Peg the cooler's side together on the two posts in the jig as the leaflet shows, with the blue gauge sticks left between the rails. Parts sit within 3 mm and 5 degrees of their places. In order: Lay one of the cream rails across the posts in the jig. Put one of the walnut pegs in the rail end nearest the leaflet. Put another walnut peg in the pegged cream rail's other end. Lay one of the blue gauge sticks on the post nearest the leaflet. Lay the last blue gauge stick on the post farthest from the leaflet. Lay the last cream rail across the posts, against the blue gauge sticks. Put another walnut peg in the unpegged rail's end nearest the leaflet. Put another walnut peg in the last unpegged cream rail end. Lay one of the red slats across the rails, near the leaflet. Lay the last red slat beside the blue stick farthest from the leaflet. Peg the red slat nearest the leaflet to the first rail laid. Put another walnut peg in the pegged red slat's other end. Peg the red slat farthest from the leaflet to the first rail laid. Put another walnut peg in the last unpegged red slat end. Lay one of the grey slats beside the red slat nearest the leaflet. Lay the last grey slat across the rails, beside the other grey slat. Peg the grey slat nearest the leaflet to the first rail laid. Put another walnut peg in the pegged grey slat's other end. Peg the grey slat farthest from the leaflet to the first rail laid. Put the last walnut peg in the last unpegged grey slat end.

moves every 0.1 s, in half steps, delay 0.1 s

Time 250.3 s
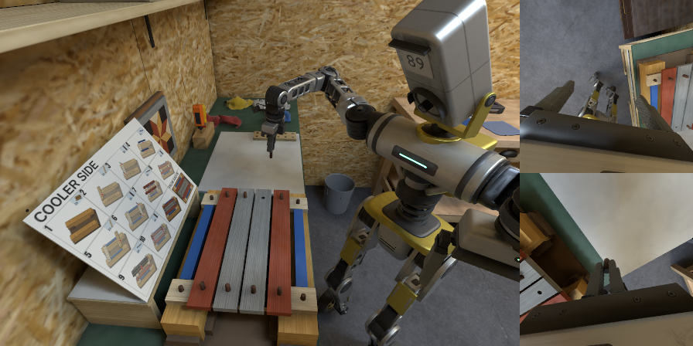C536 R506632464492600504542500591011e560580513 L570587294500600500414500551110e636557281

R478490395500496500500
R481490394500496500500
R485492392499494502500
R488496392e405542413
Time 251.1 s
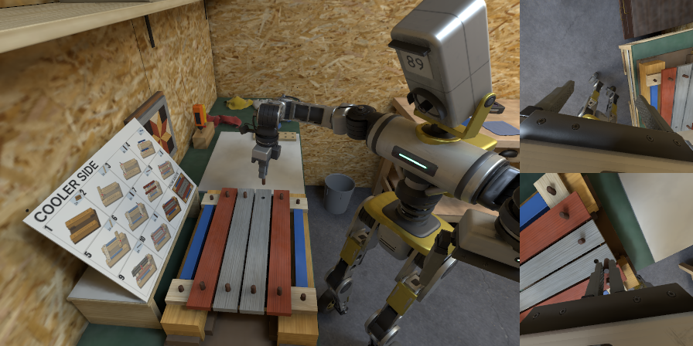C536 R499629418492600504536499593011e516598483 L570587294500600500414500551110e636558281

R500500483499498502500
hold
hold
R500500500
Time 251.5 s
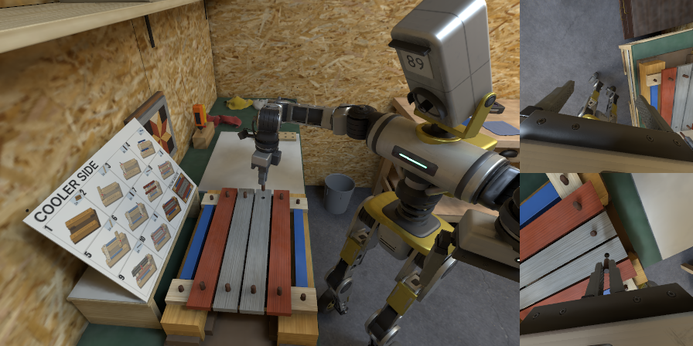C536 R498629413491600503535500594011e514597479 L570587294500600500414500551110e636557281

R500506500
R500516500
R499524502
R499530502
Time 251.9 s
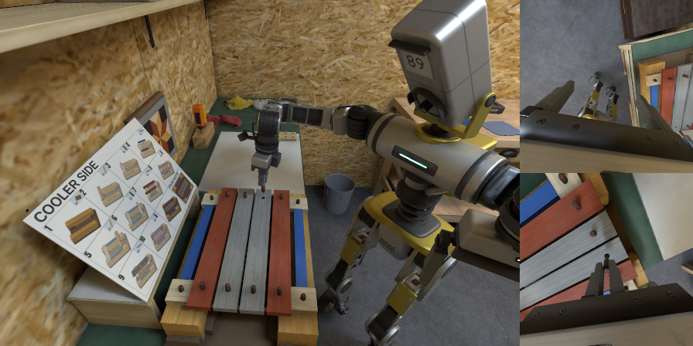C536 R498631413492600503535500594011e514598479 L570587294500600500414500551110e636557281

R500534500
R500532500
R500526500
R500524500
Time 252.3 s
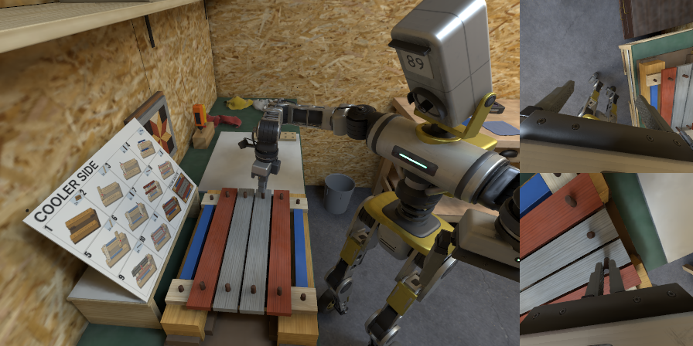C536 R498638413492600503535500594011e515600480 L570587294500600500414500551110e636557281

R500522500
R500520500
R500520500
R500518500
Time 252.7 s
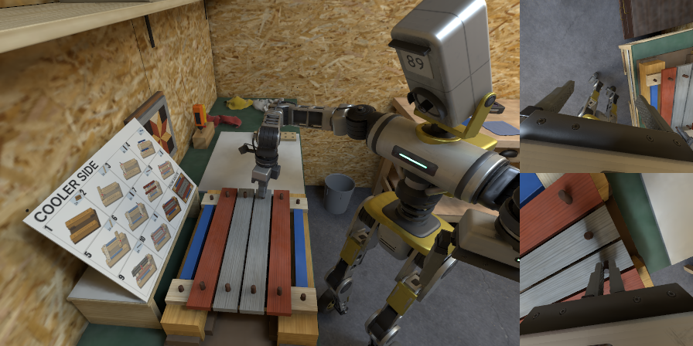C536 R498643413492600503535500594011e515601481 L570587294500600500414500551110e636557281

R500510500
hold
hold
R500500500500500500540
hold
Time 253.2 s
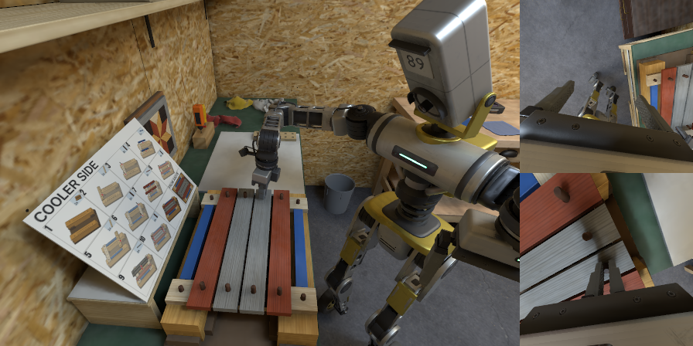C536 R498645413492600503535500594011e516602481 L570587294500600500414500551110e636557281

hold
hold
R500488500
R500466500
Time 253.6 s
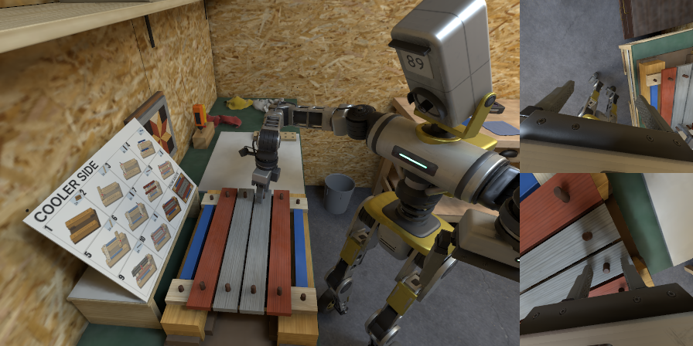C536 R498645413492600503535500594051e516602481 L570587294500600500414500551110e636557281

R489450512
R468444536500498500500
R455442559502496501500
R449440569500496503500
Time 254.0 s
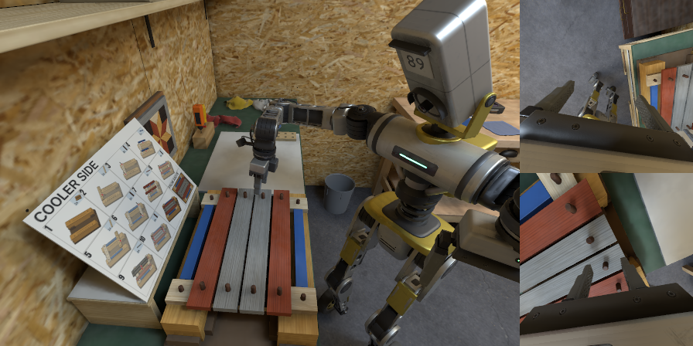C536 R495635416491600503534500594051e516599483 L570587294500600500414500551110e636557281

R451438573
R456434574500502500500
R463440564501506498500
R473454550500504497500
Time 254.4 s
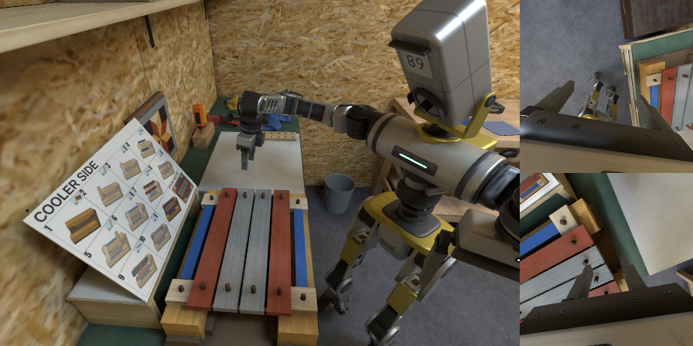C536 R485622432490600503533501594051e521594490 L570587294500600500414500551110e636557281

R485472531
R492488514
hold
hold
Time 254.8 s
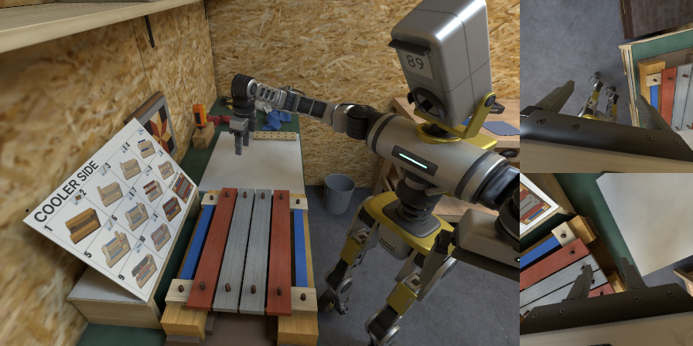C536 R481615439492600502534501594051e522592491 L570587294500600500414500551110e636557281

hold
hold
hold
hold
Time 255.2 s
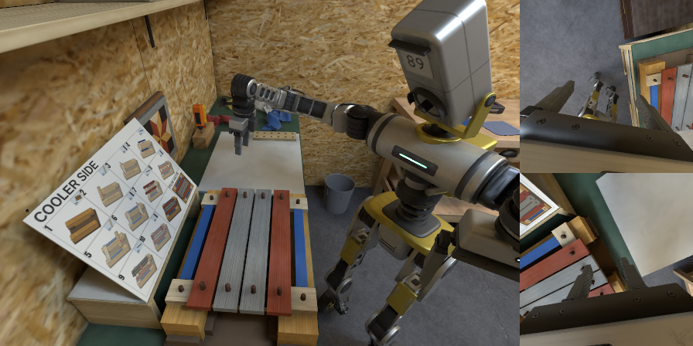C536 R481615439492600503534500594051e522592491 L570587294500600500414500551110e636557281

hold
hold
hold
hold
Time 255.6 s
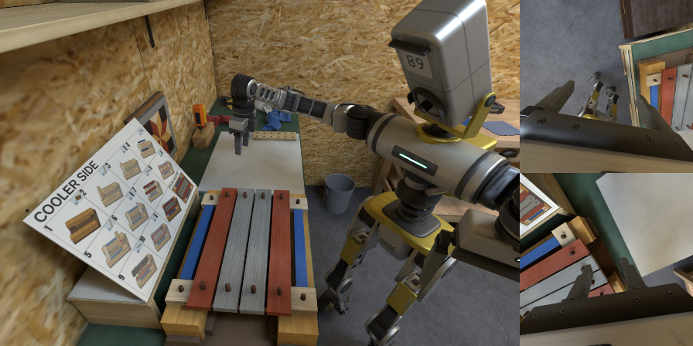C536 R481615439492600503534500594051e522592491 L570587294500600500414500551110e636557281

done
